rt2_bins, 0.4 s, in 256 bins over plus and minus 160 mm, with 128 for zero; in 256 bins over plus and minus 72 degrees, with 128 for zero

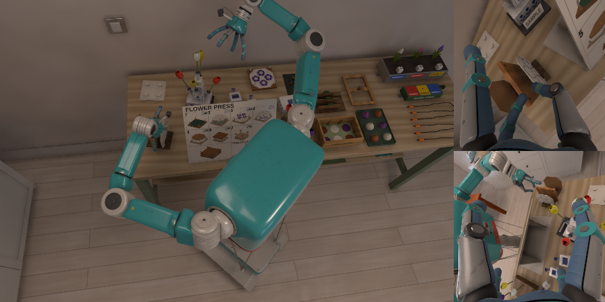R 450 -313 451, -1 73 -68, 10 -68 -73, 126, tips 0 -83 117, 83 0 117, 0 83 117, -83 0 117. L 521 48 202, 26 -42 -87, -84 -54 1, 14, tips 0 14 123, 90 0 114, 0 -14 123, -96 0 109. Base. Camera -118 429 1390, 26 -37 -89, -77 -64 4

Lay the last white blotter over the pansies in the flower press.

0 129 128 131 129 135 123 0 128 128 128 128 128 128 128 128 128 128 128 128 128 128 128 128 128 128 227 128 128 128 128 128 128 128 128 128 128 128 128 128 128 128
